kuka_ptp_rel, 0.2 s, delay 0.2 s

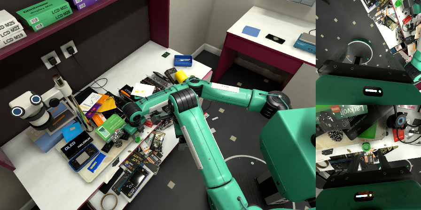R joints 86 28 -74 61 80 -101 76, 757 -254 175, -1 0 -100, -70 -71 0, 54. L joints 111 -2 -74 64 -76 112 -108, 569 -101 424, 0 0 -100, 0 -100 0, 110. Torso joints 453. Camera 663 243 1089, -3 -60 -80, -100 9 -3

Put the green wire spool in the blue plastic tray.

R: PTP_REL {A1 -0.09, A2 0.03, A3 -0.02, A4 -0.02, A5 -0.05, A6 0.08, A7 -0.05}
